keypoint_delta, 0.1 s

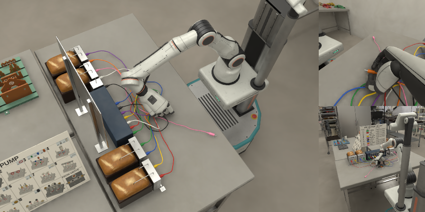R 95 1586 931, 33 90 29, 65 0 -76, 8, tips 25 45 154, 25 88 156, 9 61 105, -14 57 94, -31 56 84. Base. Camera 1583, 3 86 51, 100 -4 0

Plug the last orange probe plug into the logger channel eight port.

R500503501503500496496500504t499504501i500496501m500500500r500500500l501500500 B500500500
